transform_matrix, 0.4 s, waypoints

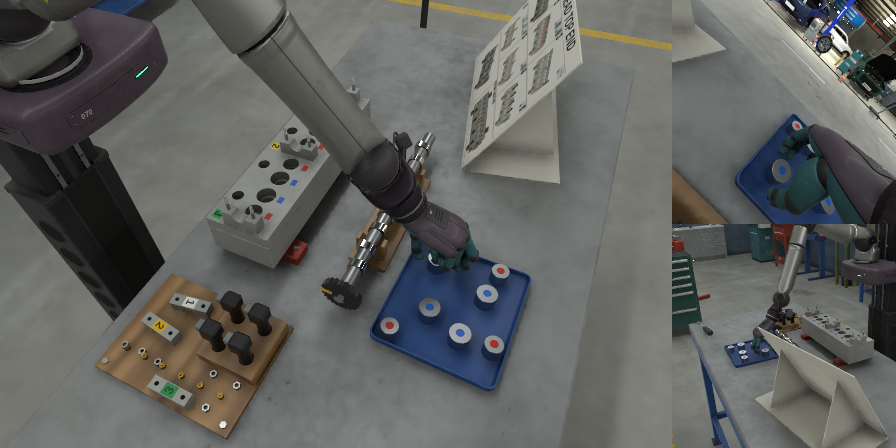R 671 120 893, 0 0 -100, 98 19 0, 48, tips 15 16 124, 23 78 125, 6 79 125, -10 40 66, -22 39 60. Base. Camera 764 -381 1568, -32 56 -76, 89 45 -5
matrix: -0.194 0.981 0.001 0.671 0.981 0.194 0.001 0.120 0.001 0.002 -1.000 0.893; gripper: 0.048; thumb: 0.015 0.016 0.124; index: 0.023 0.078 0.125; middle: 0.006 0.079 0.125; ring: -0.010 0.040 0.066; little: -0.022 0.039 0.060
base: 0.000 0.000 0.000

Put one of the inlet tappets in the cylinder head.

matrix: -0.193 0.981 0.002 0.671 0.981 0.193 0.002 0.120 0.002 0.002 -1.000 0.892; gripper: 0.035; thumb: 0.015 0.023 0.124; index: 0.023 0.071 0.125; middle: 0.006 0.071 0.125; little: -0.021 0.039 0.060
